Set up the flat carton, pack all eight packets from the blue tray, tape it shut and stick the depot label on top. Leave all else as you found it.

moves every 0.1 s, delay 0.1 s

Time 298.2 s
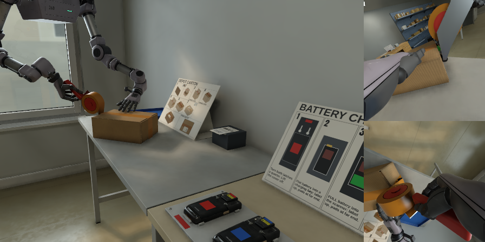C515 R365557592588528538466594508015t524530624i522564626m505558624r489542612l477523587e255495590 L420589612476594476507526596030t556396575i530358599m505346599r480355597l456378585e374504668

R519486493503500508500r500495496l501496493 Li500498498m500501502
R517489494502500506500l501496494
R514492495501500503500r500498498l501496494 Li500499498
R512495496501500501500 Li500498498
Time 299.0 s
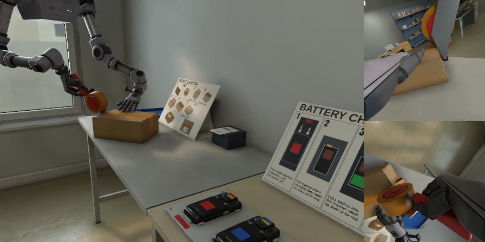C515 R371552590582541541451586513015t525531624i522564626m505558624r490539610l477521585e267502583 L420589612476594476506526596029t556396575i530358599m505346602r480355597l456378585e375504668

R504500500499500497500 Li500499498
Li500498498l502506506
hold
R499499501 Li500499498r502514513
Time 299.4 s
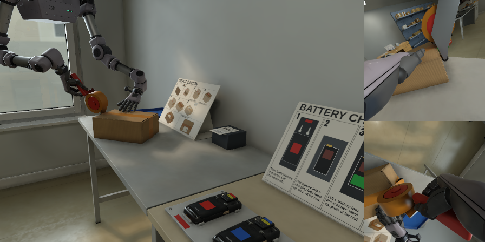C515 R372552590582541540451586513015t525531624i522564626m505558624r490539610l477521585e267502583 L420589612476594476506526596029t556396575i530358599m505347602r480355597l456378585e375504668

R489497505 Li500498498
R480492509
R476485510 Li500499498l502506506
R478475508 L495502505i500498498
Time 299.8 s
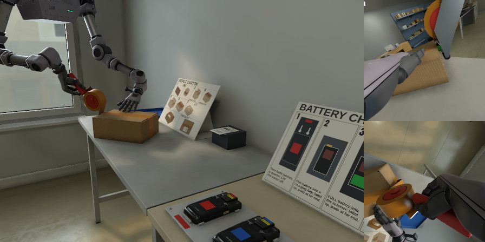C515 R367550592582540540452587513015t524530624i522564626m505558624r490539610l477520583e262500584 L420589611476594476506526596030t556396575i530357597m505347602r480355598l456379586e375504668

R485464505 L496488505
R490464504 L496475504i500499498
R496479503 L497467502i500498498r501510508l500500501
R500493501 L500470500r500498498l499496497
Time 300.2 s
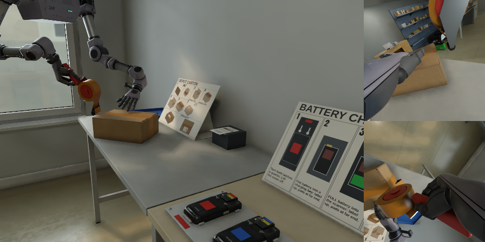C515 R361537594582540540452587512015t524530624i522564626m505558624r490539610l477520583e254495582 L419582613474594479505523597029t556396575i530358599m505347602r481367609l457384591e370506669

L500484500i500498497r499491492l499495495
L500495500i500498498r499489490l499496495
R500500499 Lr499491491
Li500499498
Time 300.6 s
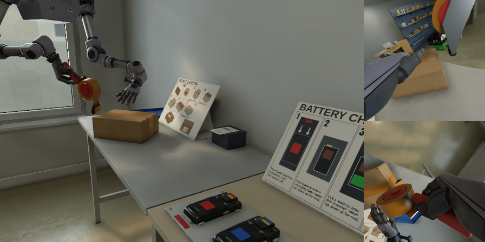C515 R361537594583540540452587513015t524530624i522564626m505558624r490539610l477520583e254495581 L419576613473594481505521598029t556396575i530357598m505347602r480359601l456379586e365507669

R495508494498497501500 L500500504i500498498
R484525483493491504500 L501500513499501498500
R476538471488487507500 L502501520499502497500i500499498
R474542463486484507500 L502501523499503497500i500498498
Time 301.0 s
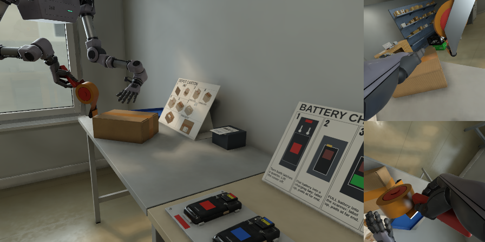C515 R357543590577545544448585504015t524530624i522564626m505558624r490539610l477520583e254494577 L419576616475595480506522597030t556396575i530357597m505347602r480356597l456378585e365508671

R478539456485483506500 L502501523499503497500
R483534450484483504500 L502500523498503497500i500499498
R489528446484483503500 L502500522498503497500i500498498
R493523443484483502500 L502499523498503497500
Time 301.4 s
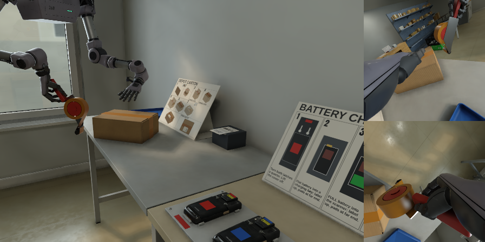C515 R348559572562561550444579474015t524530624i522564626m505558624r490539610l477520583e254491561 L420576625478595480511523597029t556396575i530357598m505347602r480356597l456378585e364509678

R497518439483483501500 L501498523499503497500i500499498
R500514437483484501500l501497495 L500498523499503497500i500498498
R504509438483485500500l501497494 L500498522498504497500
R506504438484485500500l501496493 L500497522498504497500i500499498
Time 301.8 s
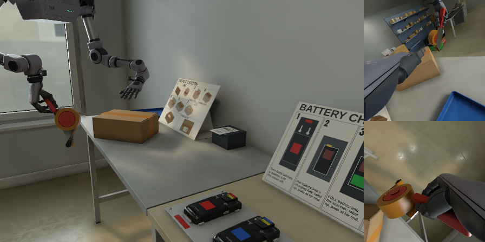C515 R347567547548573548452568444015t524530624i522564626m505558624r490539610l477519582e258488546 L420575635482596479517524596029t556396575i530357598m505347602r480356597l456378585e364509686

R508501438484485500500 L500496522498504497500i500498498
R509497438484485500500l501497493 L499496521498504497500
R510494439484485499500 L499496521498505497500i500499498
R511492439484485499500 L499495521499505497500i500498498
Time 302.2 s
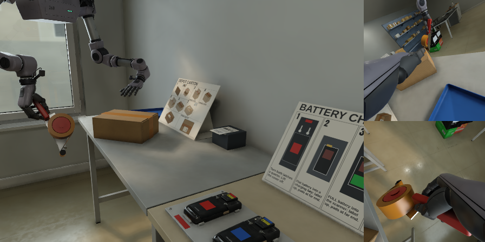C515 R349568521537583541467553422015t524530624i522563626m505558624r490539609l477518580e264485535 L420574644485596477524526594030t556396575i530357597m505347602r480356597l456378585e363509694

R511489439484486500500 L498495519499504497500
R512486439484486500500 L498495518499504497500i500499498
R511484440484485500500 L498495515498504498500i500498498
R510483441484485501500 L498496513498504498500
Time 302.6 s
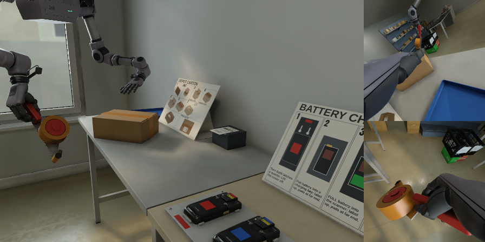C515 R354564496529591529485534407015t523530624i522563626m505558624r490539609l477518580e270480526 L420572651488596476531527591029t556396575i530358598m505347602r480356597l456378585e362508702

R509483446484487501500 L498496512499503498500i500499498
R507485455486489501500 L499495512499503498500i500498498
R505489468490492500500 L499496510499503499500
R502494484495496500500 L499498506i500499498
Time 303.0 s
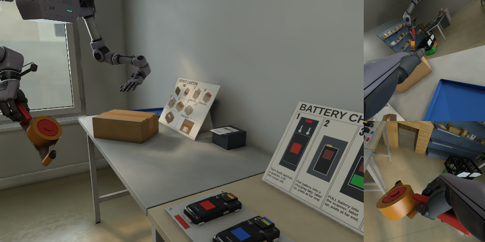C515 R357558475522596515502515401015t523530624i522563626m505558624r490539609l477518580e274477520 L419570656490596475536527589029t556396575i530358598m505347602r480356597l456378585e362506707

Li500498498
hold
R501499501 Li500499498
Li500498498 B500499502
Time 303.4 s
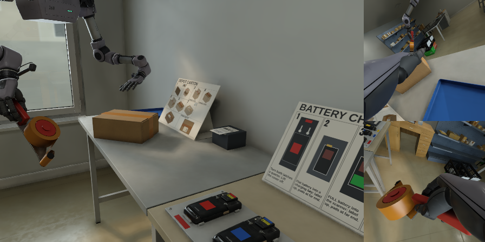C515 R357557473522597513503513401015t523530624i522563626m505558624r490539609l477518580e275476519 L419569657489596474537528589030t556396575i530357597m505347602r480356597l456378585e362506709

B502494508
Li500499498 B505486517
Li500498498 B508477527
B511470536
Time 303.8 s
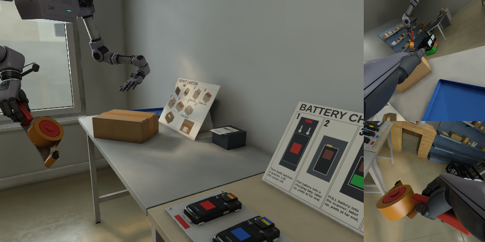C515 R362558471521597514506513401015t523530624i522563626m505558624r490539609l477518580e278476516 L418569657490596474534528590029t556396575i530358598m505347602r480356597l456378585e360506707

Li500499498 B514462546
Li500498498 B518456554
B520450561
Li500499498 B523445569
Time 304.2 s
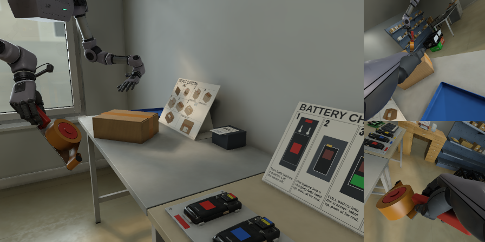C515 R384558461519597516520513403015t523530624i522563626m505558624r490539609l477518580e293476497 L414569653494596473521528594029t556396575i530358598m505347602r480356597l456378585e351506697

Li500498498 B525440576
B527437580
Li500499498 B527435582
Li500498498 B528432585
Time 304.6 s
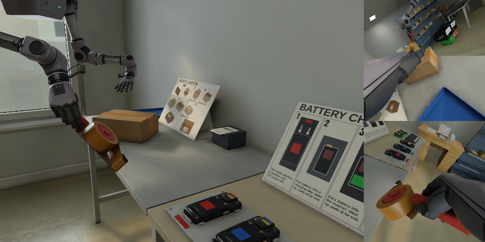C515 R421558453515597520540512409015t523530624i522563626m505558624r490539609l477518580e324476469 L410569647500596472501528596030t556396575i530357597m505347602r480356597l456378585e339506677

B530430587
Li500499498 B530431586
Li500498498 B529433585
B528434583
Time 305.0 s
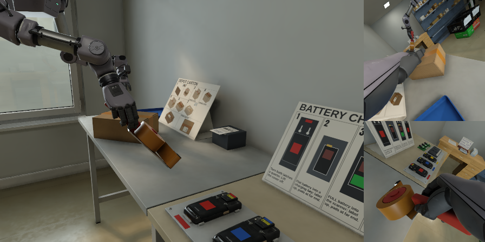C515 R465557454510597523561512422015t523530624i522563626m505558624r490539609l477518580e366476446 L407569639506596473477528593029t556396575i530358598m505347602r480356597l456378585e331506651

Li500499498 B527435581
Li500498498 B525439576
B523444570
Li500499498 B521448565
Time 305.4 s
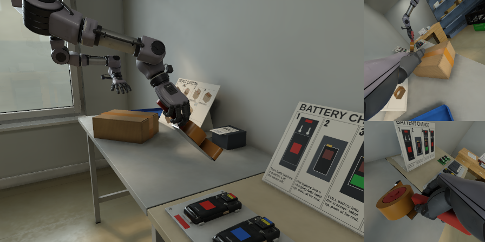C515 R503557463504597525577513437015t523530624i522563626m505558624r490539609l477518580e409476434 L405569632512596475457528586029t556396575i530358598m505347602r480356597l456378585e329506626

Li500498498 B518454557
B515461549
Li500499498 B512469539
Li500498498 B509476530
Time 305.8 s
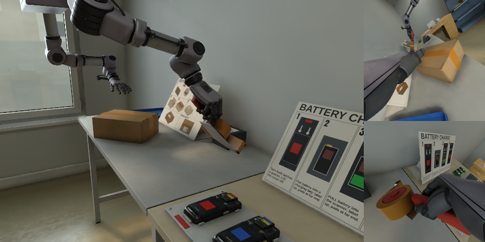C515 R528557475501597525586513450015t523530624i522563626m505558624r490539609l477518580e442476431 L405569626516596477444528578030t556396575i530357597m505347602r480356597l456378585e331506607

B506483520
Li500499498 B503492510
Li500498498
hold
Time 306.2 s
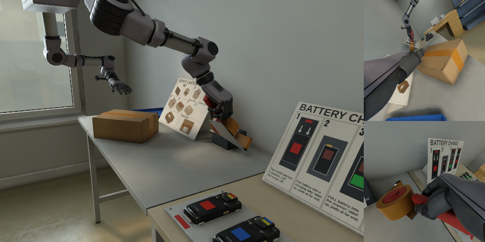C515 R536557480499597525588513454015t523530624i522563626m505558624r490539609l477518580e455476432 L405569624517596478440528575029t556396575i530358598m505347602r480356597l456378585e332506600

Li500499498
Li500498498
hold
Li500499498
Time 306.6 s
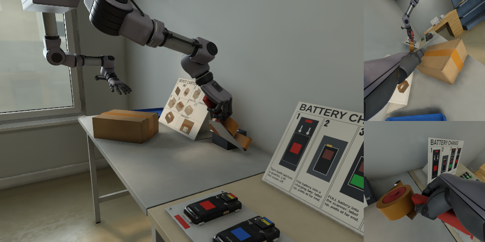C515 R535557480499597525588513454015t523530624i522563626m505558624r490539609l477518580e455476432 L405569625517596478440528575029t556396575i530358598m505347602r480356597l456378585e332506601

Li500498498
hold
Li500499498
Li500498498
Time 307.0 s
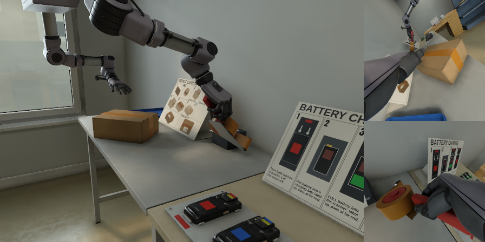C515 R536557480499597525588513454015t523530624i522563626m505558624r490539609l477518580e455476432 L405569625517596478440528575030t556396575i530357597m505347602r480356597l456378585e332506600

R502503501502500500500
R506515503505501500500 Li500499498
R508525504506502501500 Li500498498
R505525503505501500500
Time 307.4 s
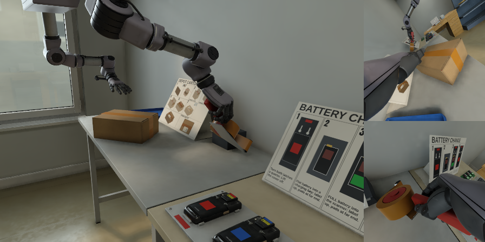C515 R537562481499596529588515454015t523530624i522563626m505558624r490539609l477518580e455478434 L405569625517596478440528575029t556396575i530358599m505347602r480356597l456378585e332506600

R503518502 Li500499498
R501508500501500499500 Li500498498
hold
Li500499498
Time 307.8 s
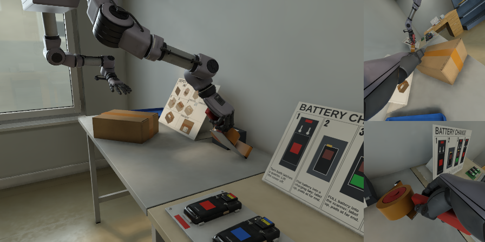C515 R538568482499595531587516454015t523530624i522563626m505558624r490539609l477518580e454484439 L405569625517596478440528575029t556396575i530358599m505347602r480356597l456378585e332506600

Li500498498
Rt493511498i499494498m500501501r499516512l498513517
Rt494522494i499487496m500497499l493538530 Li500499498
R499501498t497534487i498481493m500494498l493536527 Li500498498
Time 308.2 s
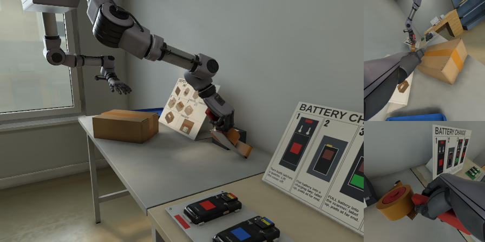C515 R538568482499595531587516454017t522529624i522563626m505559624r489546616l477523588e454484439 L405569625517596478440528575030t556396575i530357597m505347602r480356597l456378585e332506600

R493508494t499537484i498480492m500492496l495526513
R488515489t499535485i498479492m500491496 Li500499498
R485519487 Li500498498
R484522487
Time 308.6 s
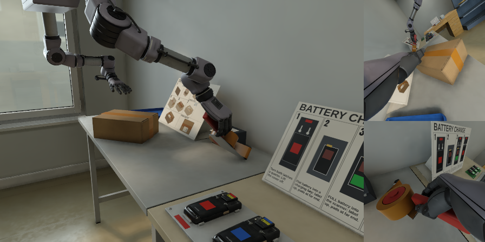C515 R535572480500595532588516454016t521530624i522564626m505560624r489554621l470556609e452484438 L405569625517596478440528575029t556396575i530358599m505347602r480356597l456378585e332506600

R484524487 Li500499498
R487523490 Li500498498
R489524491t504534485m500488494
R490525492 Li500499498
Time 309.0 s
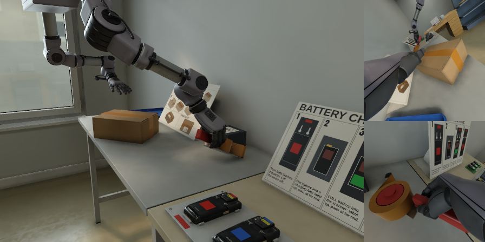C515 R530581475500595532587515454016t517531624i522563626m505561626r489555621l470556609e448486438 L405569625517596478440528575029t556396575i530358599m505347602r480356597l456378585e332506600

R490525494t506534485 Li500498498
R491525494r500494498
R493525495 Li500499498
R495525495 Li500498498
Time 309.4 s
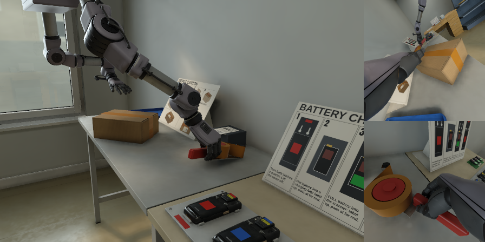C515 R526591472500595532587516454016t519530624i522563626m505560625r488556622l470556609e446491442 L405569625517596478440528575030t556396575i530357597m505347602r480356597l456378585e332506600

R495526496t505535484
R496523497 Li500499498
R498514498 Li500498498
Rt505535484m500491496r500496498
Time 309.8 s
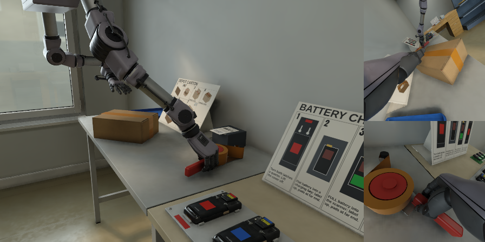C515 R524601471500595532588516454015t521530625i522562626m505559624r489555622l470556609e447495450 L405569625517596478440528575029t556396575i530358599m505347602r480356597l456378585e332506600

Li500499498
Li500498498
R499502499499501502500t503525491i499488496m500495498r500498499
Rt501506499i500497500m500499500r500499500 Li500499498
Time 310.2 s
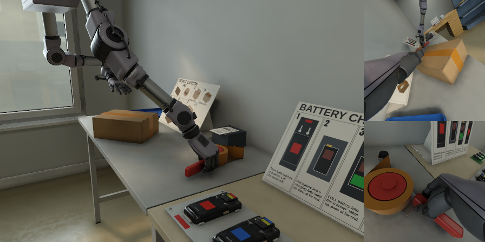C515 R524601470500595532588515454015t521529625i522562625m505559624r489554621l470556609e447495451 L405569625517596478440528575029t556396575i530358599m505347602r480356597l456378585e332506600

Rt500499500i500501500m500501500r500501500 Li500498498
R498502499l500501500
Ri500501500m500501500r500502500l500502500 Li500499498
Rt499500500i500501500m500501500 Li500498498
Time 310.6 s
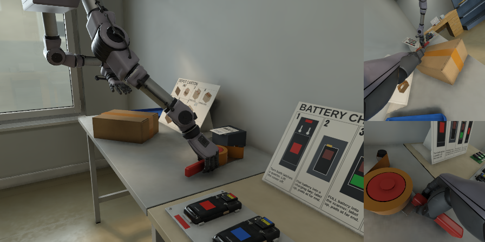C515 R524602470499595531587516454019t522527625i522563626m505560624r488555621l470557609e448495451 L405569625517596478440528575030t556396575i530357597m505347602r480356597l456378585e332506600

Rt499497500i500504500m500504500r500504500l499504500
Rt497494499i501507499m500510500r499509500l498509500 Li500499498
Rt495492499i501510499m500512501r499510500l497514500 Li500498498
Rt495492500i501510500m500513501r499513500l497513500
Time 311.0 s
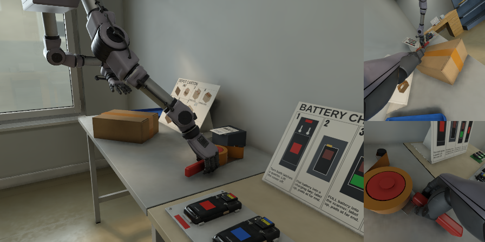C515 R524602470499595531587517454029t520523625i522569625m505566624r488562621l469563609e448495451 L405569625517596478440528575029t556396575i530358599m505347602r480356597l456378585e332506600

Rt497494500r499510500l498511500 Li500499498
Rt498497500r499511500l498507500 Li500498498
hold
Li500499498
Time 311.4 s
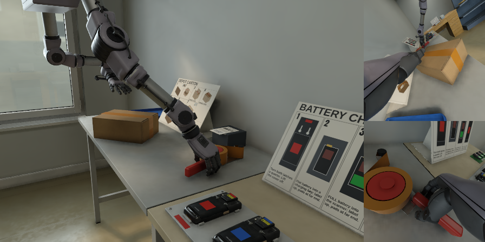C515 R524602470499595531587517454045t516517624i523577626m505577625r487575622l466577609e448495451 L405569625517596478440528575029t556396575i530358599m505347602r480356597l456378585e332506600

Rr500501500 Li500498498
hold
Li500499498
Li500498498
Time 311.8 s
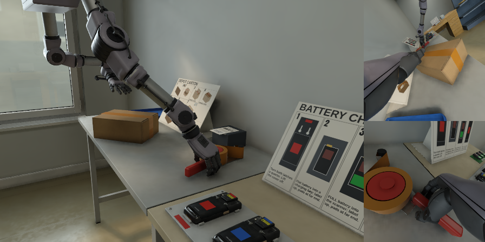C515 R524602470499595531587517454045t515516624i523577626m505577625r486578622l466578609e448495451 L405569625517596478440528575030t556396575i530357597m505347602r480356597l456378585e332506600

R501494500
R501474500 Li500499498
R501454499 Li500498498
R501445499
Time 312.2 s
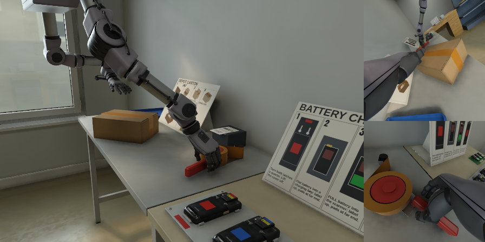C515 R524595470499595531587516453045t515516624i523577626m505577625r486578622l466578609e446494447 L405569625517596478440528575029t556396575i530358599m505347602r480356597l456378585e332506600

R500451501 Li500499498
R499470502 Li500498498
hold
Li500499498
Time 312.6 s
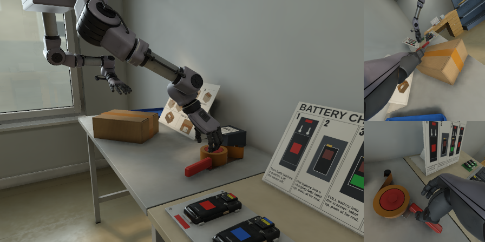C515 R524579470499595531587516453045t515516624i523577626m505577625r486578622l466578609e446483433 L405569625517596478440528575029t556396575i530358599m505347602r480356597l456378585e332506600

Li500498498
hold
Li500499498
Li500498498
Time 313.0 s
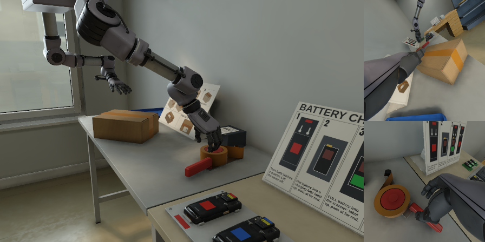C515 R524579470499595531587517453045t515516624i523577626m505577625r486578622l466578609e446483432 L405569625517596478440528575030t556396575i530357597m505347602r480356597l456378585e332506600

hold
Li500499498
Li500498498
hold
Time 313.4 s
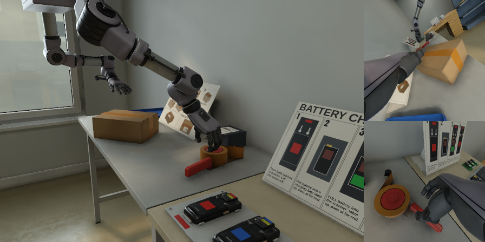C515 R524579470499595531587517454045t515516624i523577626m505577625r486578622l466578609e446483432 L405569625517596478440528575029t556396575i530358599m505347602r480356597l456378585e332506600

Li500499498
R498498499505506503500 Li500498498
R497496498512515506500
R496494497517521509500 Li500499498
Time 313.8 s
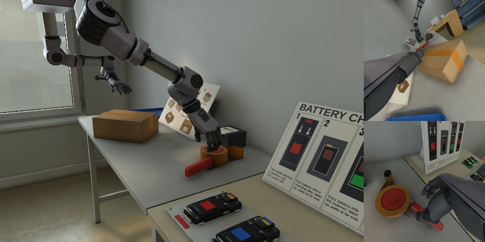C515 R523579470498593536584521450045t515516624i523577626m505577625r486578622l466578609e446483432 L405569625517596478440528575029t556396575i530358599m505347602r480356597l456378585e332506600

R495494499518523510500 Li500498498
R493495502518523510500
R492495505518523510500 Li500499498
R492496506518523510500 Li500498498
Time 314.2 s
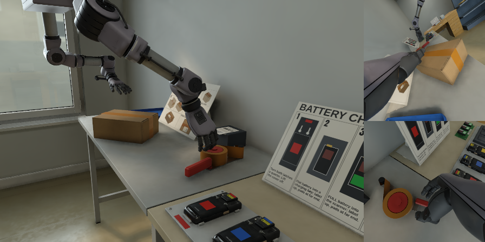C515 R521576471501581558560546435045t515516624i523577626m505577625r486578622l466578609e446480430 L405569625517596478440528575030t556396575i530357597m505347602r480356597l456378585e332506600

R492496507518522511500
R491497508518522511500 Li500499498
R491497509518522511500 Li500498498
R491498509518523512500
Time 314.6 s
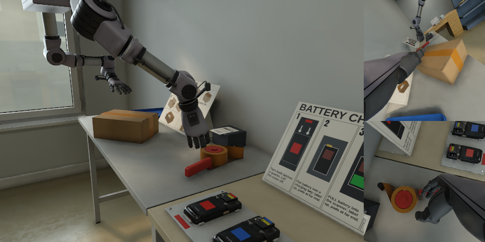C515 R518574475512565575530570435045t515516624i523577626m505577625r486578622l466578609e444480429 L405569625517596478440528575029t556396575i530358599m505347602r480356597l456378585e332506600

R490498510518522512500 Li500499498
R491498510518522512500 Li500498498
R491498510518522512500
R491498510518522513500 Li500499498
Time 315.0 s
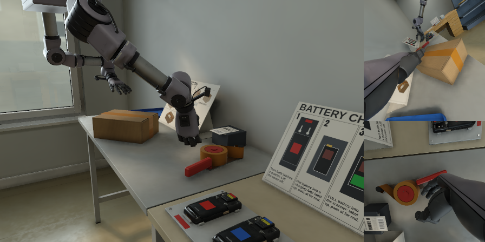C515 R515572479527548583497587451045t515516624i523577626m505577625r486578622l466578609e441481428 L405569625517596478440528575029t556396575i530358599m505347602r480356597l456378585e332506600

R490498509517521513500 Li500498498
R491498509517521513500
R492498509518521513500 Li500499498
R492499508518521513500 Li500498498
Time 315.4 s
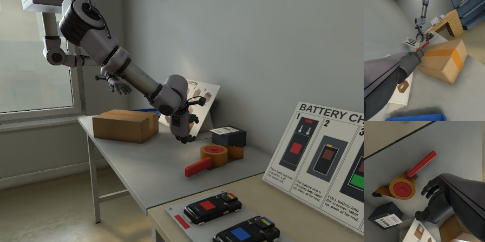C515 R512571483545535582468592478045t515516624i523577626m505577625r486578622l466578609e436484429 L405569625517596478440528575030t556396575i530357597m505347602r480356597l456378585e332506600

R492499507518521513500
R493499507517520514500 Li500499498
R493499507518520514500 Li500498498
R494499506518520514500
